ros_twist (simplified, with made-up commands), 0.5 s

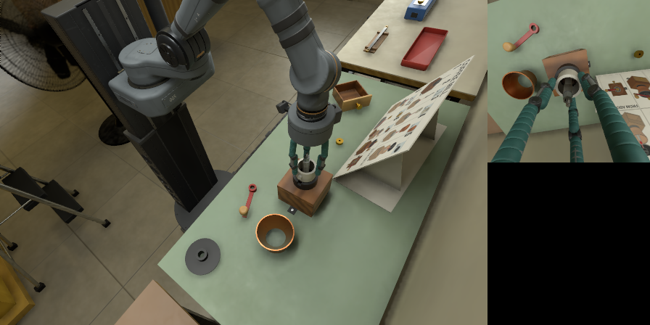R 565 50 159, -1 0 -100, -50 87 0, 55. Base. Camera 754 -335 759, -46 40 -80, 78 61 -15

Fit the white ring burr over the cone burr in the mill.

twist: {linear: {x: -0.001, y: -0.004, z: -0.005}, angular: {x: 0.00, y: -0.01, z: 0.05}}
gripper: {position: 0.047}
cmd_vel: {linear: {x: 0.000, y: 0.000}, angular: {z: 0.000}}
